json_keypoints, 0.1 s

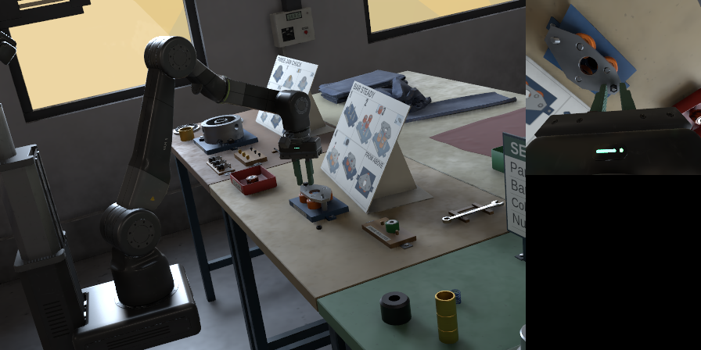R 559 140 67, 0 0 -100, -80 60 0, 22. Base. Camera 116 -1507 697, 18 93 -33, 95 -25 -17
{"arm": {"points": [558.8, 141.0, 187.4, 575.4, 127.8, 67.5, 541.9, 153.1, 67.4]}, "base": [0.0, 0.0, 0.000]}

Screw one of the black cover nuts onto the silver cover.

{"arm": {"points": [558.6, 141.6, 187.6, 577.6, 127.4, 67.6, 539.0, 154.5, 67.5]}, "base": [0.0, 0.1, 0.000]}
